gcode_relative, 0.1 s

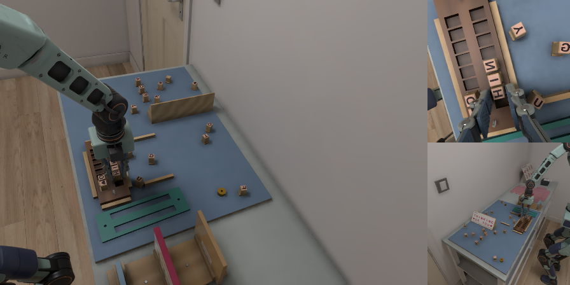R 402 149 68, -1 13 -99, 100 0 -1, 25. Base. Camera 351 -426 781, 37 59 -72, 90 -42 11

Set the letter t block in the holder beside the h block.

G91 G1 X6.6 Y1.5 Z11.5 A0.0 B0.0 C-1.8 S24.9
